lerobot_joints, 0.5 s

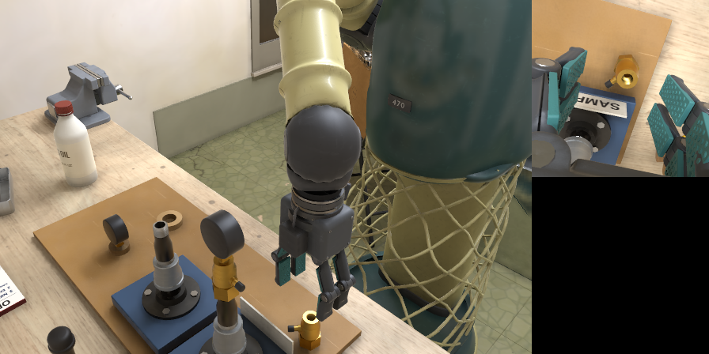R joints 133 -12 40 84 -26 -56 54, 722 223 120, -1 -1 -100, 3 100 -1, 70. Torso joints 623. Base. Camera 1080 528 620, -55 -62 -56, -74 67 0
{"j1.pos": 133.4, "j2.pos": -11.9, "j3.pos": 40.2, "j4.pos": 83.5, "j5.pos": -26.0, "j6.pos": -56.2, "j7.pos": 53.8, "grip.pos": 62, "t1.pos": 622.9, "forward.pos": 0.0, "left.pos": 0.0, "turn_left.pos": 0.0}

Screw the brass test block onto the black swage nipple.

{"j1.pos": 132.2, "j2.pos": -12.6, "j3.pos": 39.9, "j4.pos": 82.5, "j5.pos": -26.2, "j6.pos": -55.4, "j7.pos": 53.3, "grip.pos": 62, "t1.pos": 623.0, "forward.pos": 0.1, "left.pos": 0.0, "turn_left.pos": 0.0}
